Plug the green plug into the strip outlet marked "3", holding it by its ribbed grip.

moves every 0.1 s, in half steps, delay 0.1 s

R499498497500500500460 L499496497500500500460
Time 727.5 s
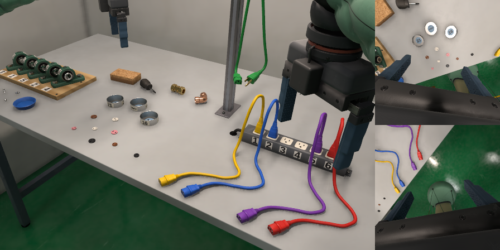C534 R546570345500600500538500408110e544535219 L452585488500600500538500408110e331567489

R499498502503498499460 L513498494503498499460
R501500511509492497460 L536502486504498495460
R502500520516486495460 L566504479507496492500
R501502528521482492470 L588508474511492487500
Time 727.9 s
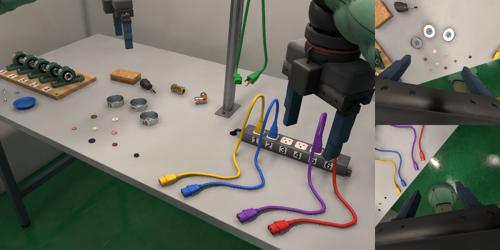C534 R546571346501600504542503409070e544536219 L457586487502600502539501408110e333565490

R501502530524480491500 L600510472514490483460
R499502529524478491500 L604510471516490482460e571444508
R500498527526478492500 L604508471517488480477e578438505
R498498525526478492500 L602508472518488478500e577444502
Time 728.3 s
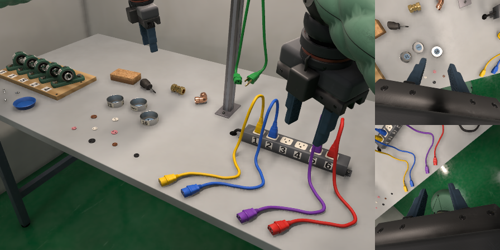C534 R546571353505598520555514418046e545541218 L478588482512599512546505411046e346555492

R498498525526478492500 L604510473518488478500e582450501
R498500527524478491500 L604510473518488478500e589454499
R500498527524478491500 L605510473518488478500e594454497
R498500527526478492500 L603510475518488478500e597460494
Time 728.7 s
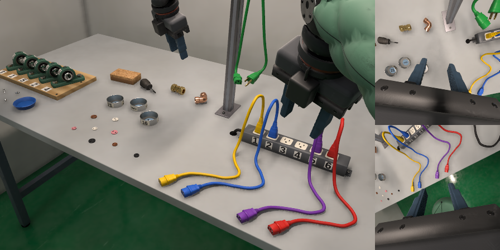C534 R546572359507592538568523431046e546547215 L499591477524594525555509417046e361544492

R498498525526478492500 L603510475518488478500e602462489
R498498525526478492500 L602510472517490480500e607468487
R498496525526478492500 L602510472514490482500e613470482
R498498527526478492500 L603512475514490483500e614472478
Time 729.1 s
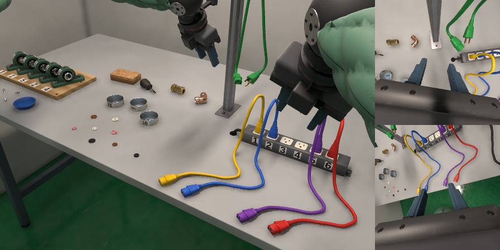C534 R547572365505584554579530447046e546554212 L521594472533586538562510422046e379536490

R498498527524480491500 L596514477511494487500e609480477
R496498526521482492500 L585516479507496492500e600490478
R496498520516486495500 L561512486e578496481
R495496515512490495500 L542512493
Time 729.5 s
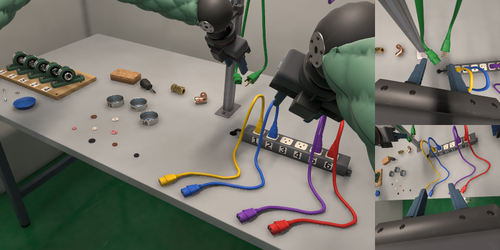C534 R546572371501574567587532464046e547561211 L540598468537581545567510426046e399531485

R496496507 L521506499
R495496503503498499500
hold
R499498497
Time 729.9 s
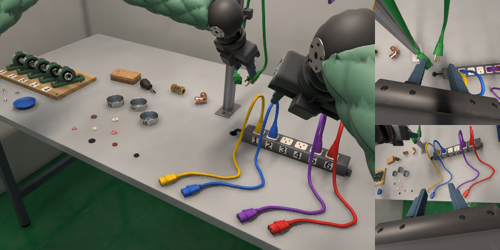C534 R546572372500572570589532468046e547564212 L544600467538581545567510426046e405531484

L499496496
hold
R499496496
L497492495
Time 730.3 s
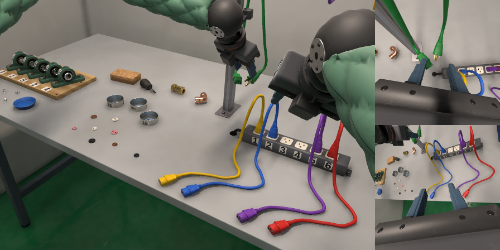C534 R546572372499572570589532468046e547564212 L544600467538581545567510426046e405531484

R497494495
hold
hold
hold
R499498497 L505508504500500500492
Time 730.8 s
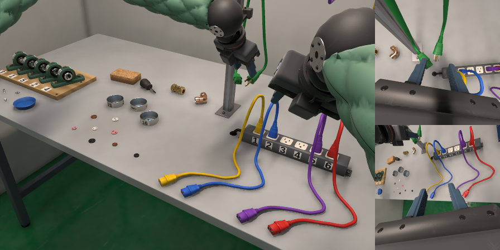C534 R546572372499572570589532468046e547564211 L544599467538581545567510426046e405531484

L510518509
L514526515501502498500
L516528516
L516530516e528514497
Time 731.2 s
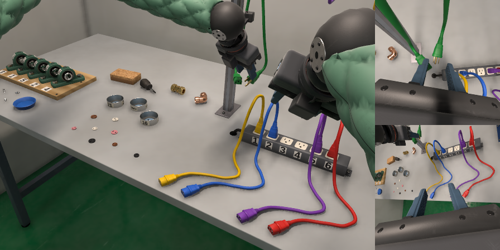C534 R546572372499572570589532468046e547564212 L546604469538581544566509426038e407534484

L514528515e531512495
L513524513e528516497
L510520509e527516496
L506512506e523508495
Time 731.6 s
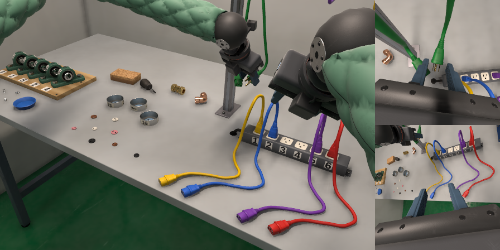C534 R546572372500572570589532468046e547564211 L549609472539581544566509425038e409535484

L503504503e520506496
hold
hold
hold
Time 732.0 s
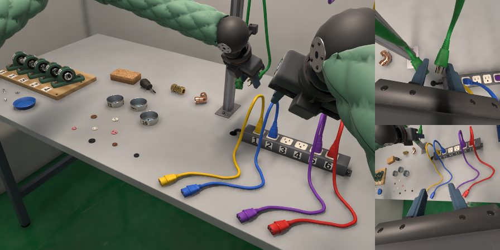C534 R546572372500572570589532468046e547564211 L550612474539581545566509425038e410536484

L499498497500500500462
hold
hold
hold
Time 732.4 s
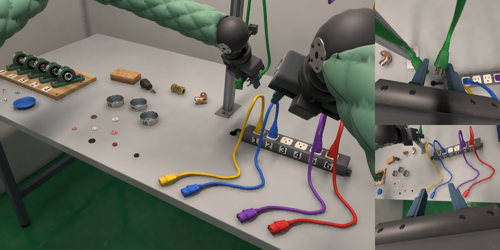C534 R546572372499572570589532468046e547564211 L550612474539581544566509425028e410536484

hold
hold
R499498504503498499500 L500494494498502499500
R499500515505496497500 L497492489499508497500
R500500527509492497500 L497488482499514496500
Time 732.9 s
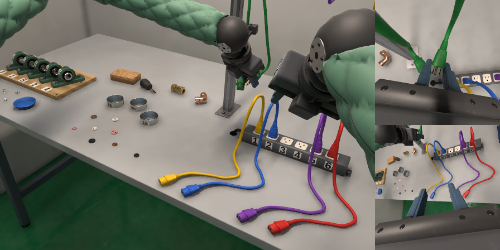C534 R546572373499571570590532469046e547564212 L550611473539581543565509425025e410536484

R500502538512488495500 L497486478498522493500
R502502540514488496500 L496482473496528492500
R502502540516488495500e508534532 L493478470497534491500
R500502538516486495500e507534530 L493476468497536491500e469514511
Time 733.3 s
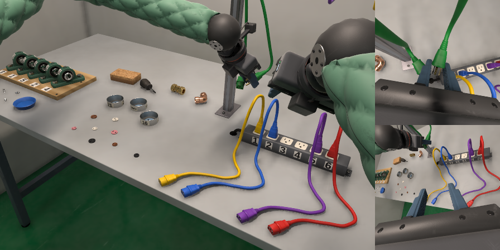C534 R547573382495564577593531480046e549570218 L550609468551580533549504413025e402539487

R501502536516486495500 L494474467495538488500e469514511
R500498534516486495500 L495474469495538488500e474516510
R499502535516486495500 L495478471495540490500e474520510
R500500534516486495500 L494480473497540491500e476520509
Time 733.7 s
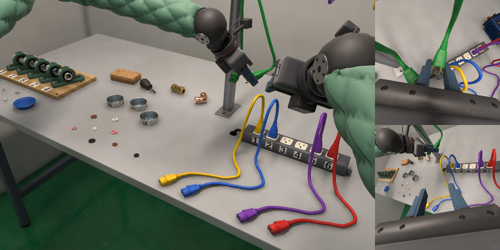C534 R547574389489556582595530492046e550574221 L549605463562576517527499404025e395541489

R500500532516486495500 L494478473497538489500e480520508
R498500531517486493500 L492478472495538488500
R498500533517486493500 L492476472495538490500
R498500531516486495500 L492476474495538490500
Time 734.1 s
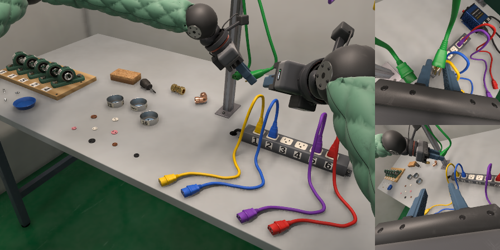C534 R547574397482546587597525506046e551584228 L547601457570571494497495400025e387545491

R498500531516486495500 L492478472495540490500
R498500531516488495500 L490478474495538490500
R496500530516488495500 L490476472495538488500
R496498530516486495500 L488476473495538488500e503532505
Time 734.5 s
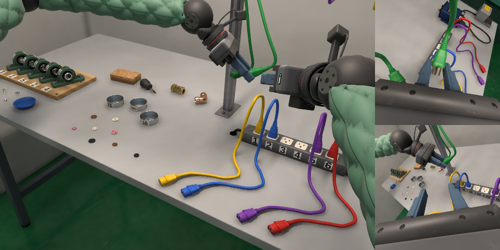C534 R547575404476539589596521517046e551591233 L546597453570567475473494404025e384550493

R496500530516486495500 L488478473495540490500
R498500533516486495500 L488476473497540491500
R498500531516486495500 L488476471497538491500
R496500532516486495500e490552558 L488474473495540488500
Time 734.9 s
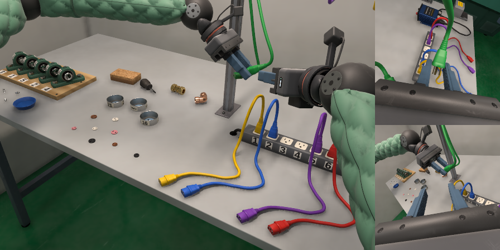C534 R547575411468530590595515528046e550600241 L544593448565561455447494415025e383556494

R495500534516486495500e488548555 L486474472495540488500
R493502535517486493500e486550563 L484474472495540488500
R492500537516486495500 L485472470495538490500
R493500535515488494500 L484474472497536491500
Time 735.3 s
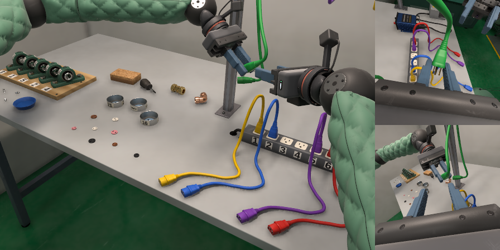C534 R546576418460521589592507539046e548609251 L541589443554555436425497433025e385562494

R491500533514490496500 L485474474496532492500
R491500527509492497500 L486478479498524493500e533504496
R492498518507494498500 L489482482499518496500e528504497
R493496508 L494486487499512497500e524506497
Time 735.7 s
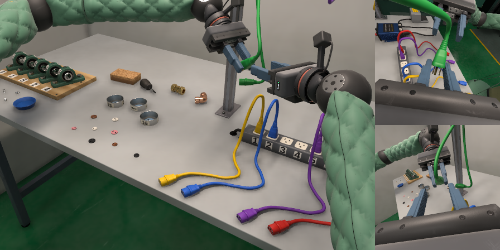C534 R545577425454515588589501546046e545617262 L539585439543551425413500450025e389564494

R495498503503500499500
L497496495
hold
hold
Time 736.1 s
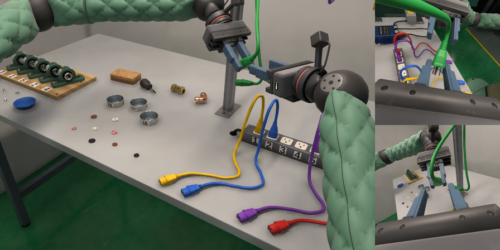C534 R544577426454514588588500547046e545618264 L538584438540550423411499453025e390564494

hold
R499496496
R500494494
hold
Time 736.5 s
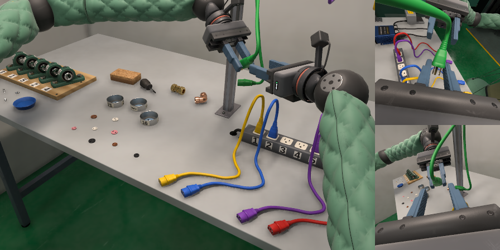C534 R544577426454514588588500547046e545618264 L538584438540550423412499453025e390564494

L499496497
hold
hold
hold
